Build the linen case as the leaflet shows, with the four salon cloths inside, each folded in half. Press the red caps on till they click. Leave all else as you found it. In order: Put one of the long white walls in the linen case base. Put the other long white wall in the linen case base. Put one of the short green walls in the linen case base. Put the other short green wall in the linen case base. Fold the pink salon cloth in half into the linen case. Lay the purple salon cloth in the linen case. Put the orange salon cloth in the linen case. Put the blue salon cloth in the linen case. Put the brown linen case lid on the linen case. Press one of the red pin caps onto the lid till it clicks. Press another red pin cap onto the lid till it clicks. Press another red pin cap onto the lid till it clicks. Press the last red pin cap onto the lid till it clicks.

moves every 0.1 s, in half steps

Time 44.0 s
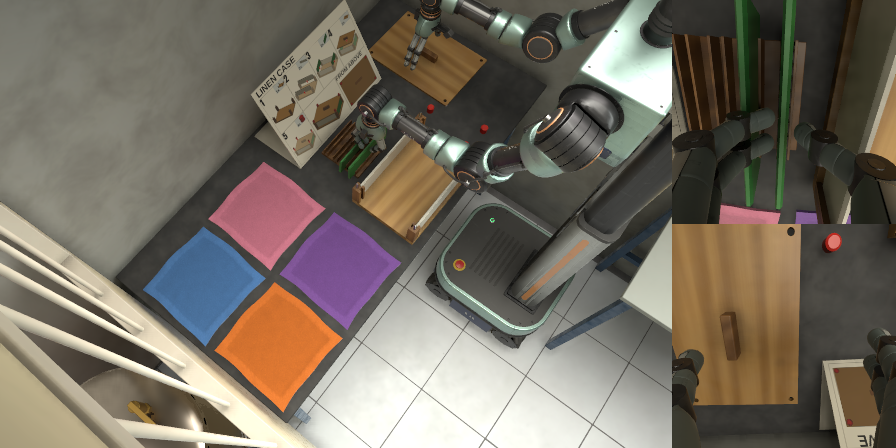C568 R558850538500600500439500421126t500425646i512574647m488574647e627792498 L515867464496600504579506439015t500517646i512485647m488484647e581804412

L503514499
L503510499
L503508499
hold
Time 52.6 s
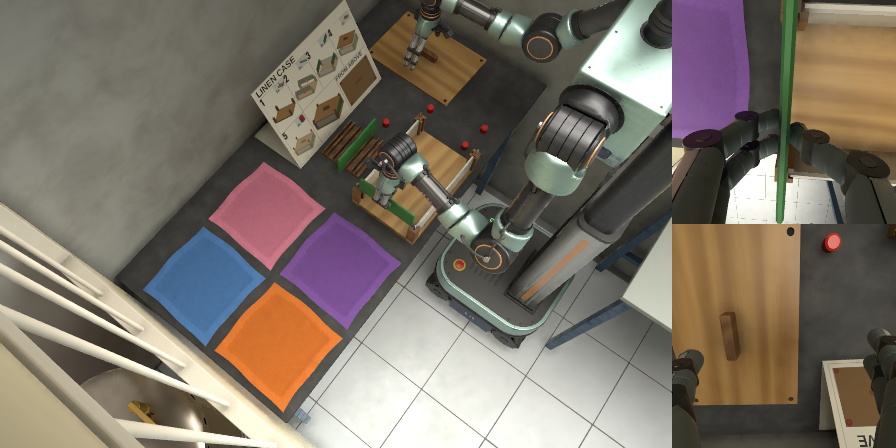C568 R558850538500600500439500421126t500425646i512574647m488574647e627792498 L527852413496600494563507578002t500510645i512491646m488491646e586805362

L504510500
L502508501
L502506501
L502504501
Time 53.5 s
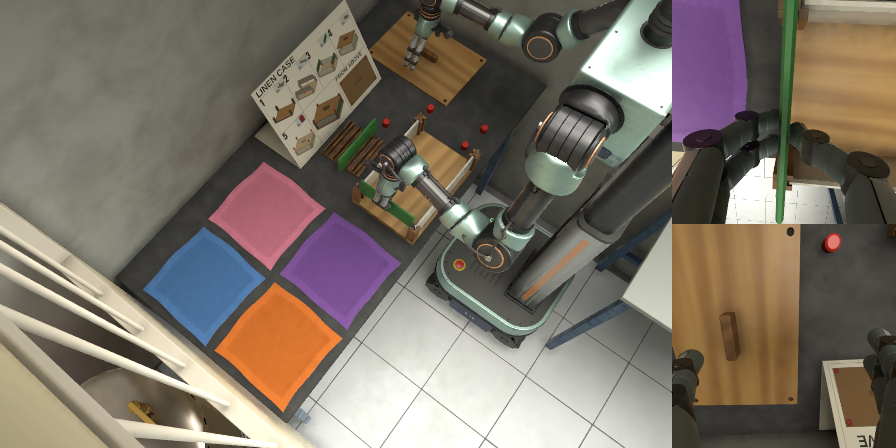C568 R558850538500600500439500421126t500425646i512574647m488574647e627792498 L527854414496600495563507578002t500510645i512491646m488491646e588805363

L503512499
L503516499
L503520499
L502520501
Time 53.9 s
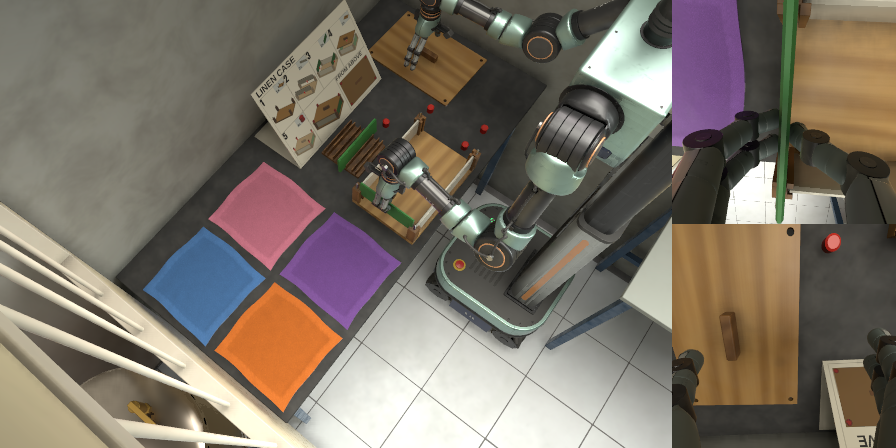C568 R558850538500600500439500421126t500425646i512574647m488574647e627792498 L527858413496600494563507578002t500510645i512491646m488491646e589806363

L502518501
L503518499
L503518499
L503518499
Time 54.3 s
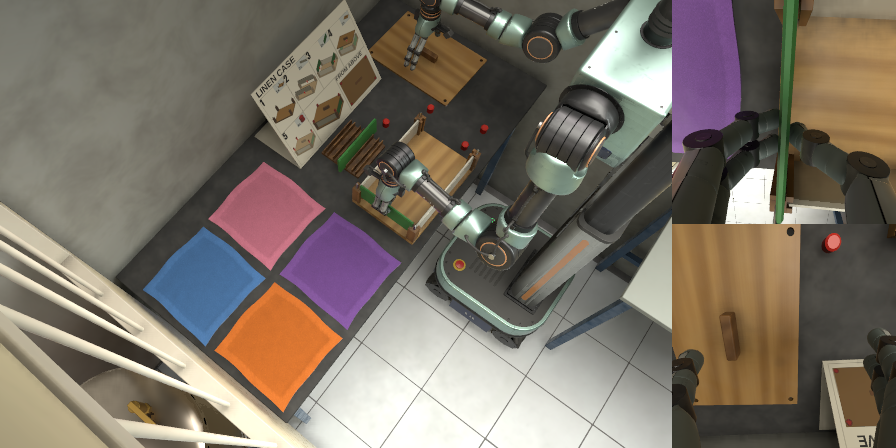C568 R558850538500600500439500421126t500425646i512574647m488574647e627792498 L527863413496600494563507578002t500510645i512491646m488491646e590807364

L502518501
L502518501
L502514501
L503510499
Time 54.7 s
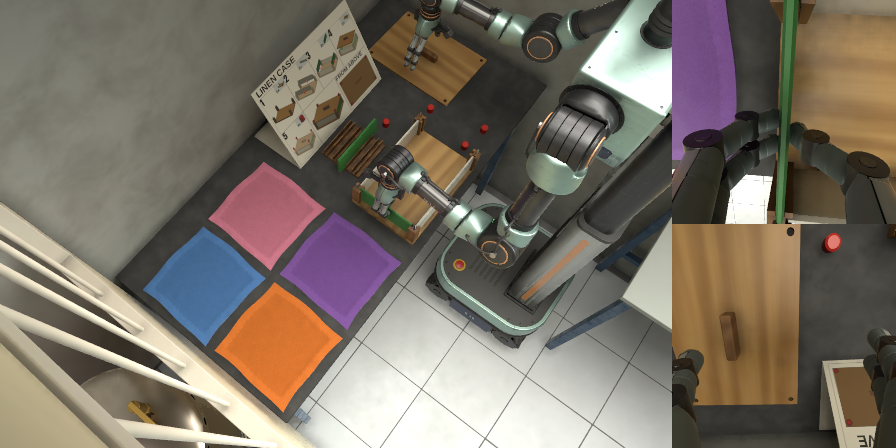C568 R558850538500600500439500421126t500425646i512574647m488574647e627792498 L527867414496600494563507578002t500510645i512491646m488491646e591807366

L503508499
L503508499
L502506501
L502502501
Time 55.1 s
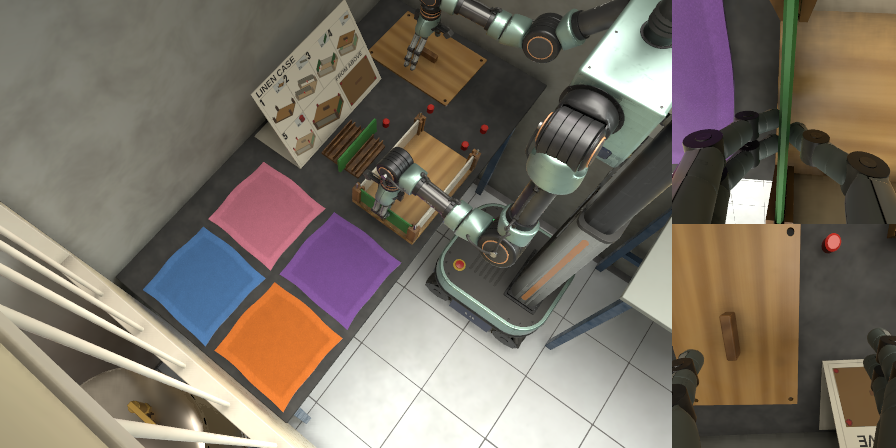C568 R558850538500600500439500421126t500425646i512574647m488574647e627792498 L527869413496600494563507578002t500510645i512491646m488491646e591807366

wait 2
Lt500488494i500509496m500511495
L503496499t500499500i500501500m500501500
Lt500501500i500499500m500499500
Lt500502500i500497500m500497500
Lt500503499i500496499m500496499
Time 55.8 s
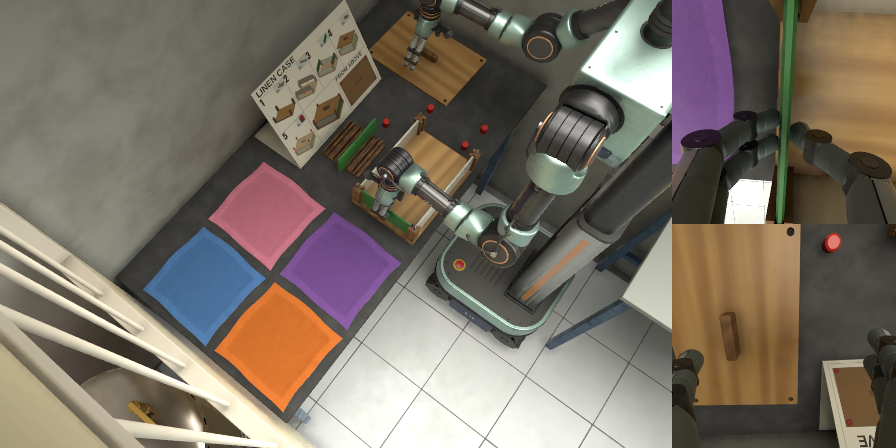C568 R558850538500600500439500421126t500425646i512574647m488574647e627792498 L527869414496600495563507578006t500513645i512489647m488489647e592807366

Lt500506500i500493500m500492500
Lt500506500
Lm500495500
hold
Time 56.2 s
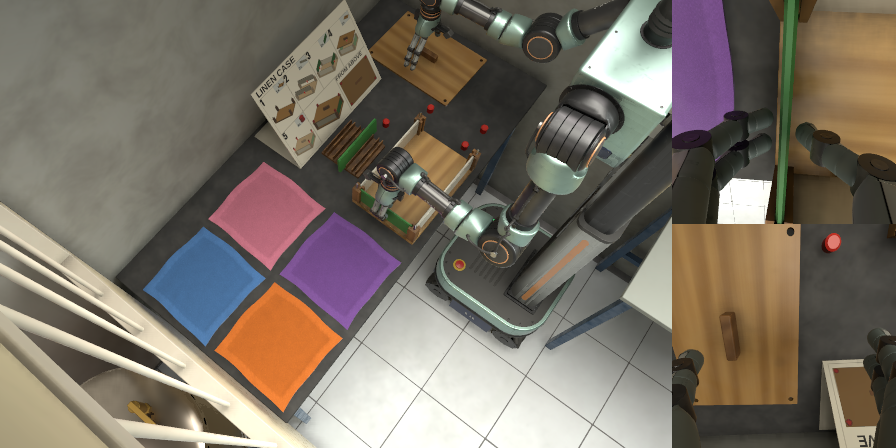C568 R558850538500600500439500421126t500425646i512574647m488574647e627792498 L527869414496600495563507578019t500519645i512483646m488482647e591807366

hold
Lt500501500i500498500m500499500
L503492499t500510500i500490500m500490500
L503484499t500515500i500485500m500485500
L502476501
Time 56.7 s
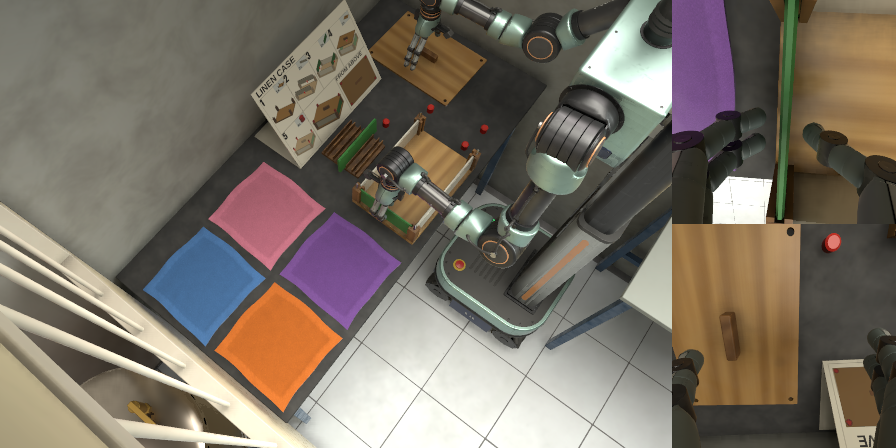C568 R558850538500600500439500421126t500425646i512574647m488574647e627792498 L527867414496600495563507578035t500527645i512475647m488475646e591807366

L502470501
L503468499
L503466499
L502464501
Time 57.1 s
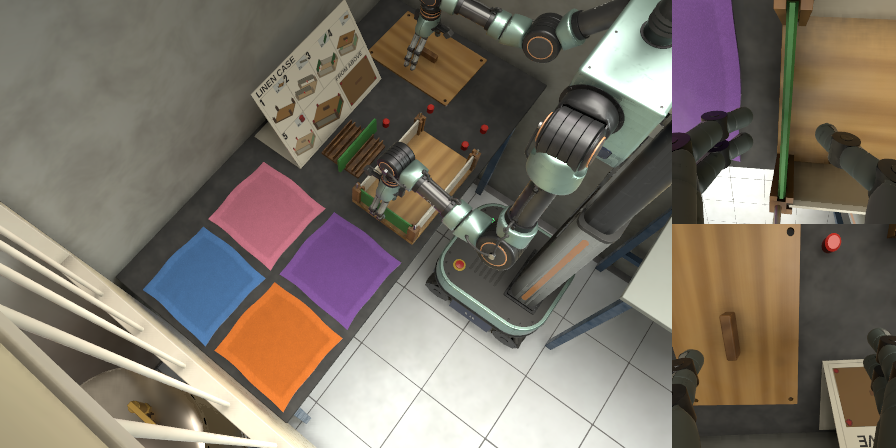C568 R558850538500600500439500421126t500425646i512574647m488574647e627792498 L527861414496600495563507578050t500534645i512467647m488467646e590806364

L499460502501500498500
L496454503504500497500
L495450504505500496500
L495448504505500496500
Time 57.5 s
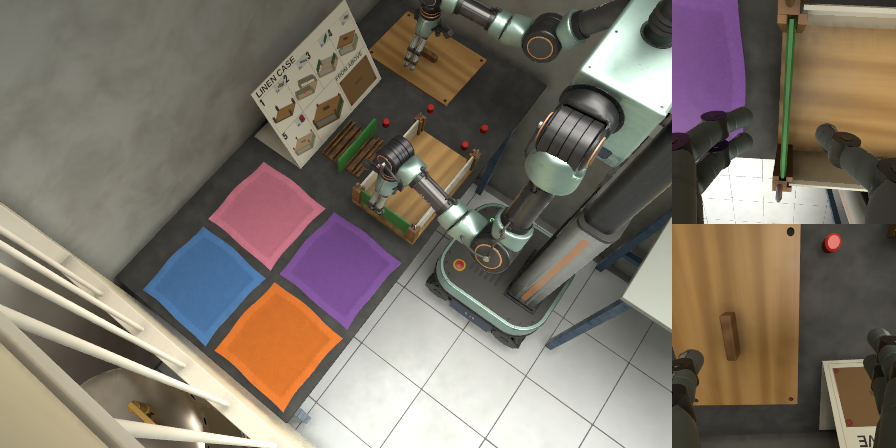C568 R558850538500600500439500421126t500425646i512574647m488574647e627792498 L527853414497600496563504578050t500534645i512467647m488467646e585805362

L495448506506498497500
L495456504
L497470501504500497500
L500482500501500498500
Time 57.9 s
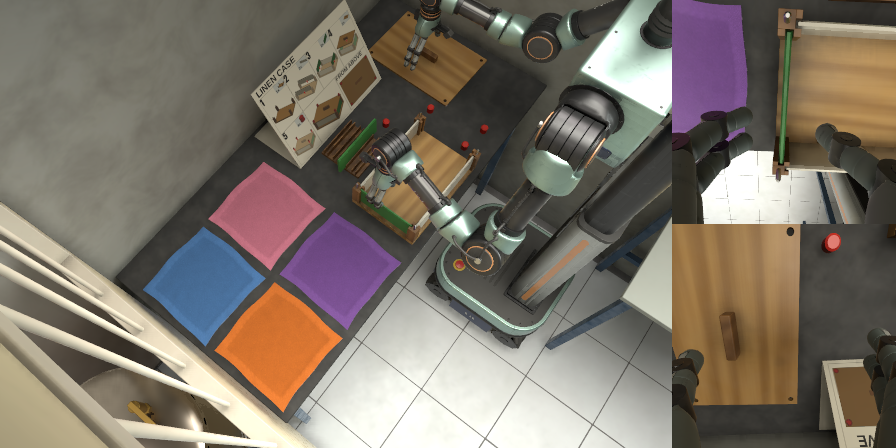C568 R558850538500600500439500421126t500425646i512574647m488574647e627792498 L525844415499600500562501578050t500534645i512467647m488467646e580802359

hold
hold
hold
B500502500
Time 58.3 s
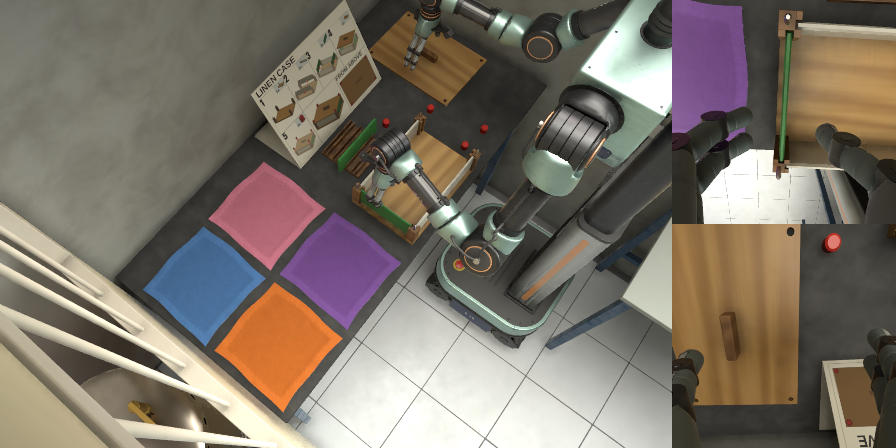C568 R558850538500600500439500421126t500425646i512574647m488574647e627792498 L525844415500600500562500578050t500534645i512467647m488467646e579801359

B500509500
B500519500
B500530500
B500541500
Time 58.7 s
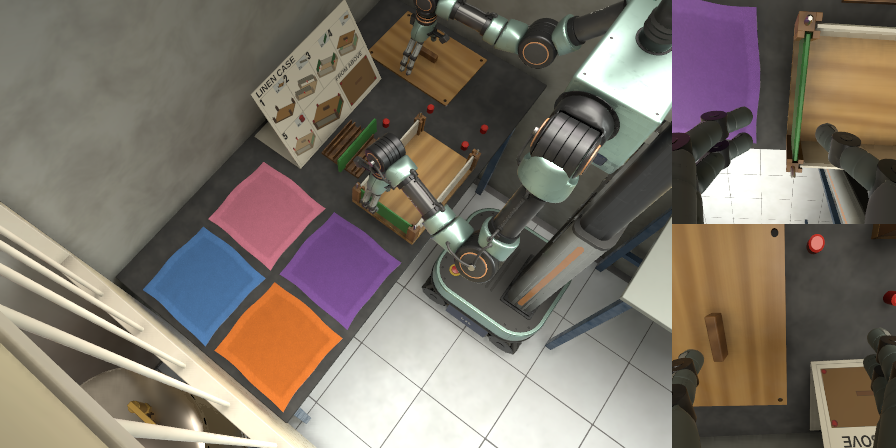C568 R553850532500600500439500421126t500425646i512574647m488574647e623792492 L520843409499600499562501578050t500534645i512467647m488467646e575802354

B500549501
B500557501
B500563501
B500568500
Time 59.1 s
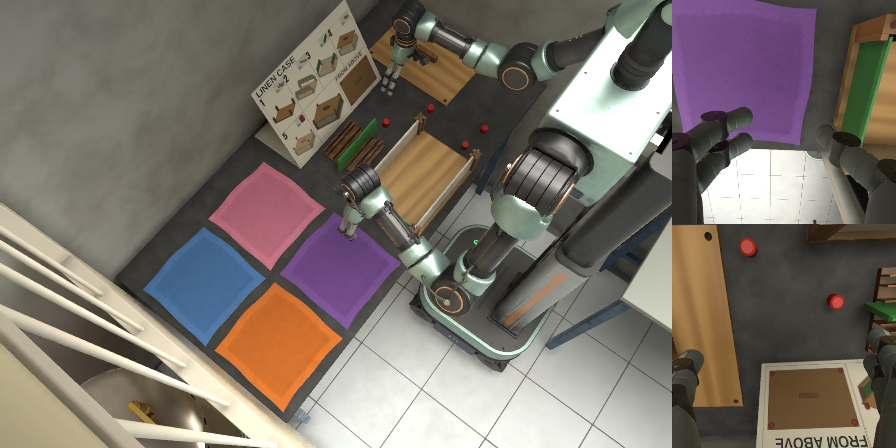C568 R540850515500600500439500421126t500425646i512574647m488574647e609792474 L507844392500600499562501578050t500534645i512467647m488467646e561802336

B500570500
B500571501
B500571501
B500570501
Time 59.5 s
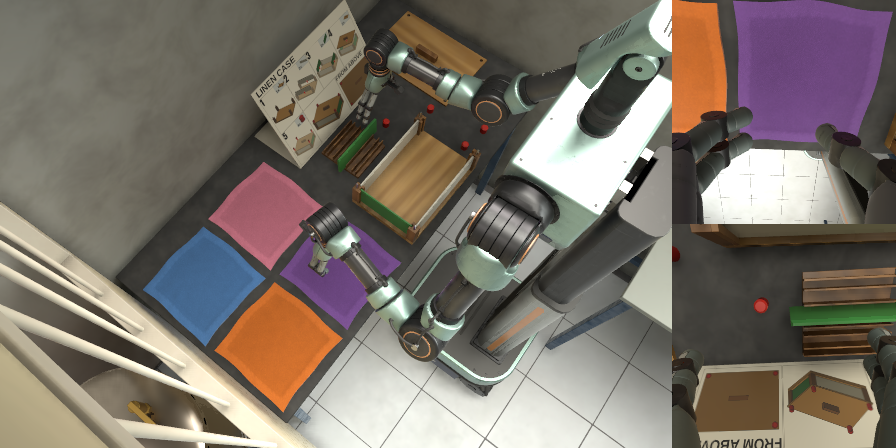C568 R520850488500600500439500421126t500425646i512574647m488574647e591792451 L487844365500600500562500579050t500534645i512467647m488467646e544802312

B500567500
B500562501
B500556501
B500549501
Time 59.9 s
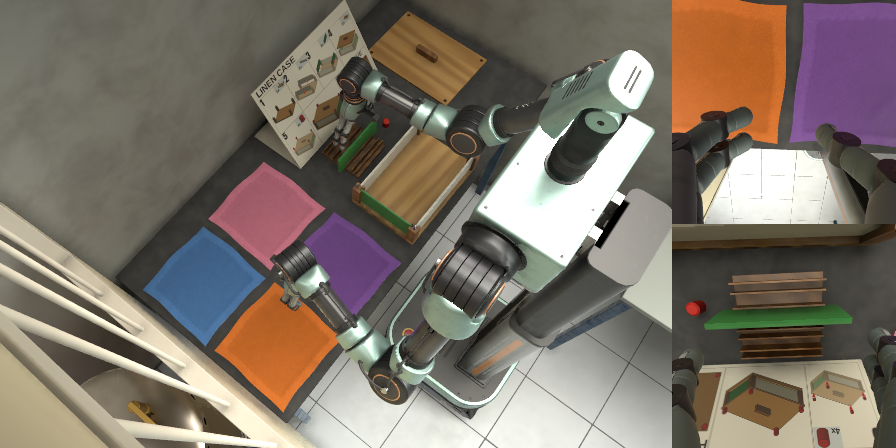C568 R504850467500600500439500420126t500425646i512574647m488574647e575792430 L471844344500600500562500579050t500534645i512467647m488467646e528802291

B500541500
B500531500
B500521500
B500511500
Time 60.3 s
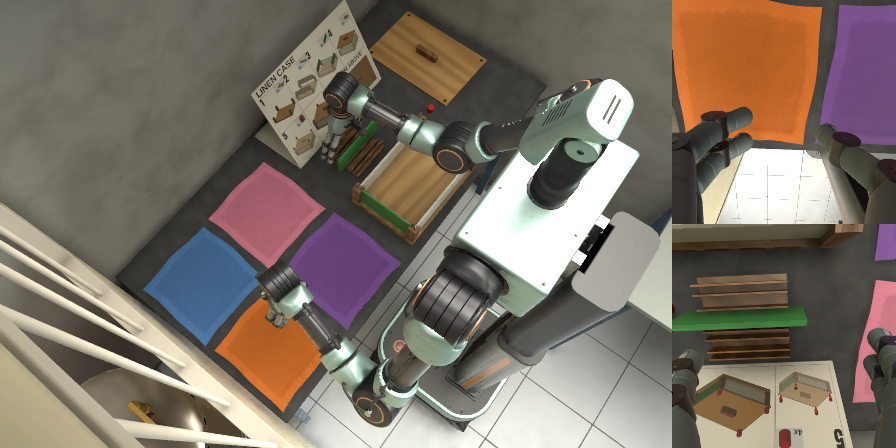C568 R497850458500600500439500420126t500425646i512574647m488574647e567792419 L464844335500600500562500579050t500534645i512467647m488467646e520802280

hold
hold
hold
hold
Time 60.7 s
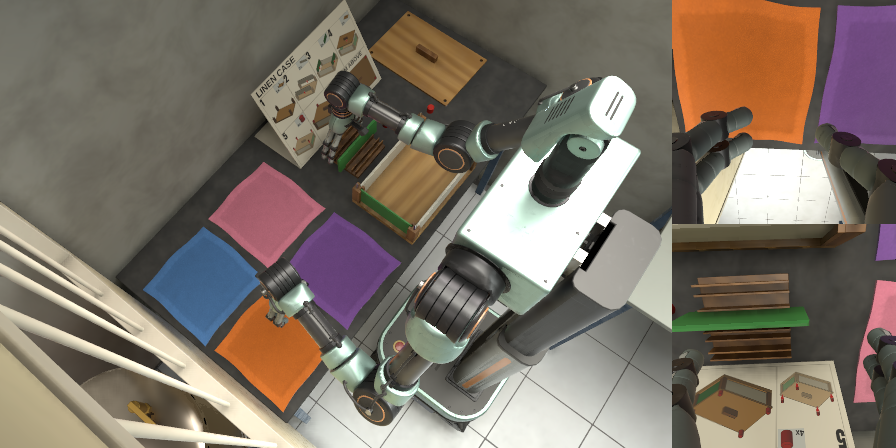C568 R497850459500600500439500421126t500425646i512574647m488574647e566792419 L465843336500600500562501579050t500534645i512467647m488467646e519802280

hold
hold
hold
hold
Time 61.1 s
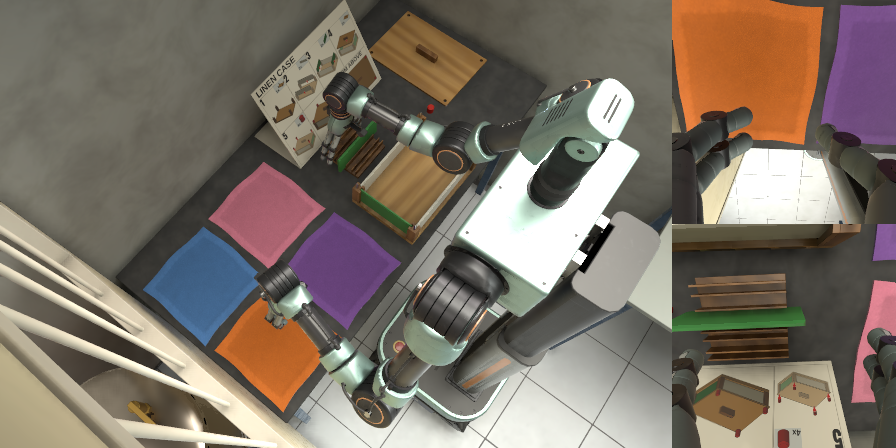C568 R497850458500600500439500420126t500425646i512574647m488574647e566792419 L464844335500600500562500579050t500534645i512467647m488467646e519801279

hold
R505498503500504500500t500506500i500494500m500494500
R505500503500510500500t500512500i500488500m500488500
R505500503500516500500t500511500i500489500m500489500
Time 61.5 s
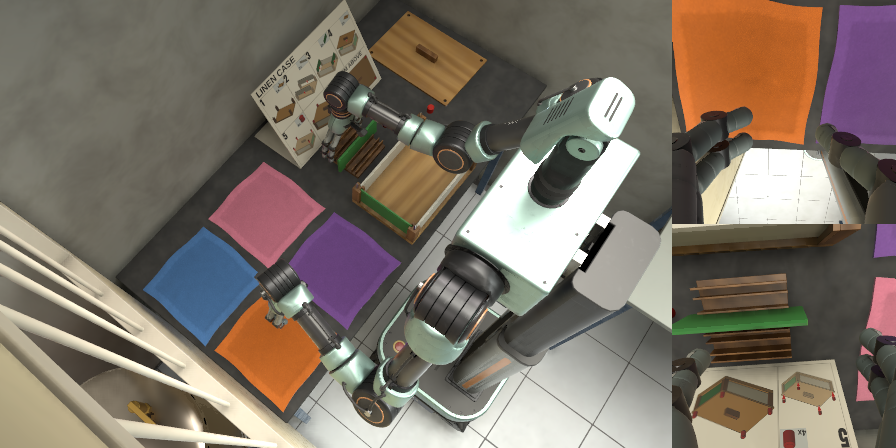C568 R497850459500600500436500423114t500433646i512565647m488565647e566792419 L465844335500600500562500579050t500534645i512467647m488467646e519801279

R507500504500520500500t500510499i500490499m500490499
R509500505500524500500t500507500i500489500m500489500
R508500506500524500500t500506500i500489500m500489500
R508500506500524500500t500505500i500488500m500488500
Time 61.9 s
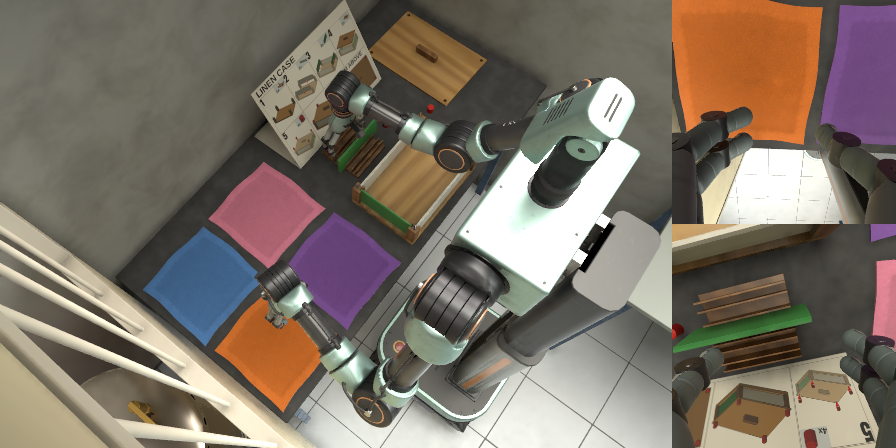C568 R498850460501600500424500435093t500442646i512552647m488552647e567792419 L465844335500600500562500579050t500534645i512467647m488467646e519801279

R508500506499522502500t500506500i500489500m500489500
R509500505499522502500t500507500i500489500m500489500
R508500506500524500500t500508500i500488500m500488500
R508500506500524500500t500509500i500488500m500488500
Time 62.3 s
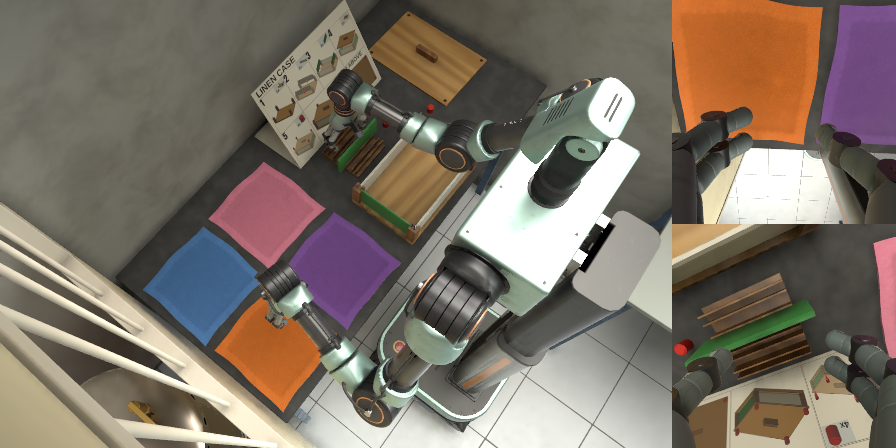C568 R499851461500600500414500448071t500451646i512539647m488539647e568793420 L465844335500600500562500579050t500534645i512467647m488467646e519801279

R508502506500522500500t500509500i500488500m500488500
R509502505500522500500t500509500i500488500m500488500
R509500505500524500500t500509500i500488500m500488500
R508500506502524501500t500511500i500494500m500494500
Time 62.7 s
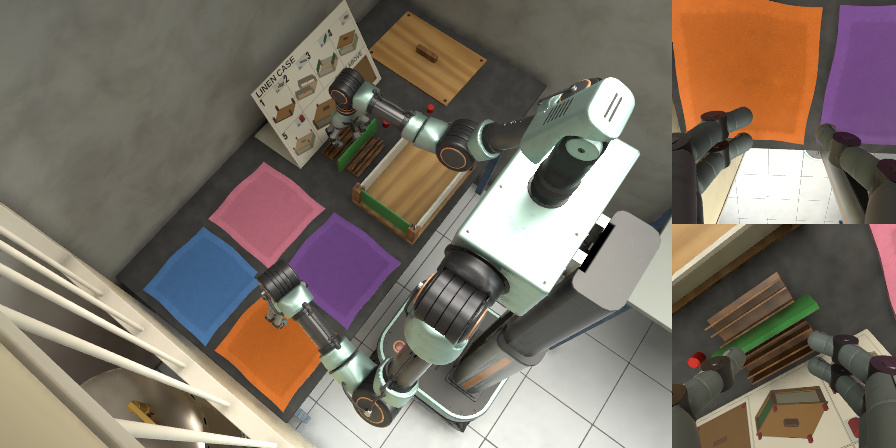C568 R500851462500600500407500463047t500461646i512525647m488525647e568793421 L464844335500600500562500579050t500534645i512467647m488467646e519802279

R506500505500522500500t500512500i500494500m500494500
R507500504500522500500t500512500
R508500506500522500500t500503499i500498499m500498499
R508502506500524500500t500507498i500493498m500493498
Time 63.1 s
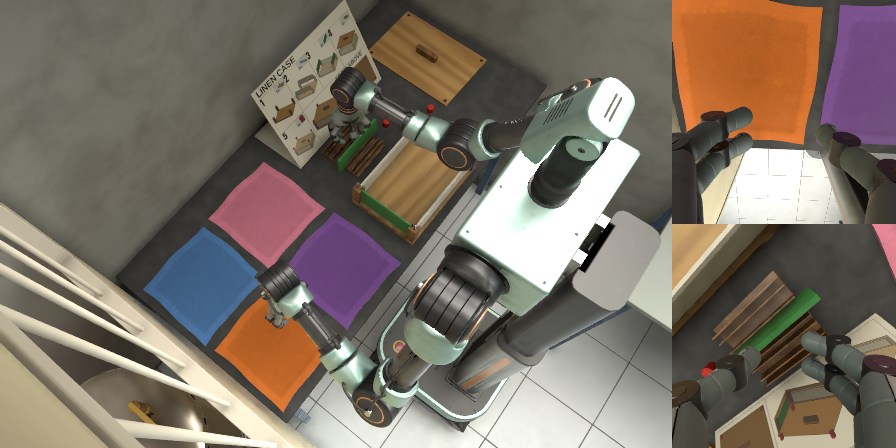C568 R501852463500600500402500479032t500472646i512521646m488521646e569793421 L464844335500600500562500579050t500534645i512467647m488467646e519802279

R508500506500524500500t500504500i500499500m500499500
R509500505500524500500t500506499i500497499m500497499
R509500505500522500500t500513496i500491497m500491497
R508500506500522500500t500501500i500500501m500500501
